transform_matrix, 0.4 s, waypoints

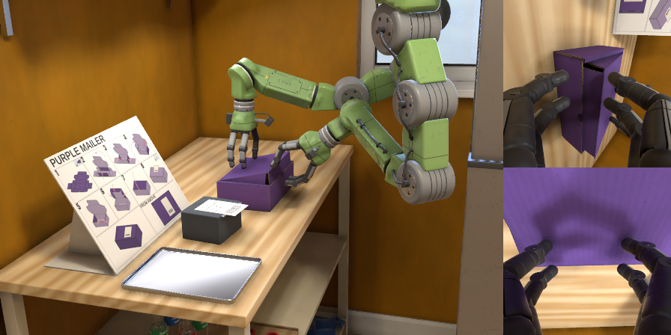R 573 -52 105, 5 1 -100, -2 100 1, 80, tips 18 -48 147, 18 48 146, -18 47 147, -18 -47 147. L 412 54 113, 77 2 -64, 64 2 77, 45, tips 19 31 147, 18 -30 147, -18 -30 147, -18 30 147. Base. Camera -104 1612 656, 35 -89 -31, -93 -35 -4
right matrix: -0.998 -0.025 0.050 0.573 -0.024 1.000 0.008 -0.052 -0.050 0.007 -0.999 0.105; gripper: 0.080; thumb: 0.018 -0.048 0.147; index: 0.018 0.048 0.146; middle: -0.018 0.047 0.147; ring: -0.018 -0.047 0.147
left matrix: -0.030 0.636 0.771 0.412 1.000 0.021 0.022 0.054 -0.003 0.771 -0.637 0.113; gripper: 0.045; thumb: 0.019 0.031 0.147; index: 0.018 -0.030 0.147; middle: -0.018 -0.030 0.147; ring: -0.018 0.030 0.147
base: 0.000 0.000 0.000

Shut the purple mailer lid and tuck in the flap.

right matrix: -0.998 -0.027 0.049 0.561 -0.027 1.000 0.003 -0.053 -0.049 0.002 -0.999 0.091; gripper: 0.081; index: 0.018 0.049 0.146; middle: -0.018 0.048 0.147; ring: -0.018 -0.048 0.147
left matrix: -0.008 0.801 0.599 0.422 1.000 0.005 0.007 0.161 0.003 0.599 -0.801 0.126; gripper: 0.044; index: 0.018 -0.030 0.146; middle: -0.018 -0.030 0.146
